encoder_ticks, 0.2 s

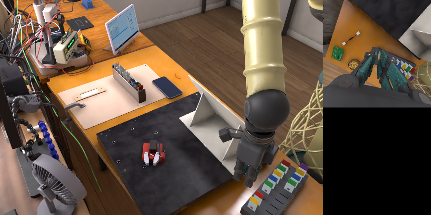R joints 132 12 34 105 -47 -47 130, 712 -29 184, 0 0 -100, -97 -24 0, 12. Torso joints 606. Base. Camera 1157 195 824, -46 -59 -67, -78 62 -1
3552,2183,2440,3240,1512,1513,3524,12,606,0,0,2048

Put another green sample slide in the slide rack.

3581,2161,2433,3303,1515,1557,3605,12,605,0,0,2048
